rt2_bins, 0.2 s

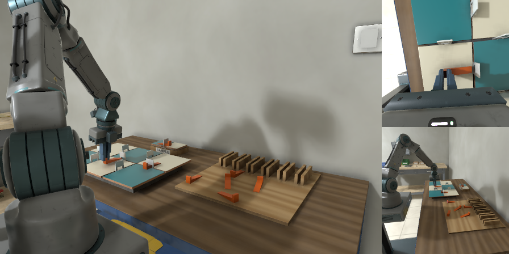R 420 362 893, 1 22 -98, 100 -1 0, 7. Base. Camera -132 -457 1202, 78 59 -21, 60 -80 -2

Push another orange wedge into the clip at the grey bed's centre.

0 130 128 124 126 124 130 254 128 128 128
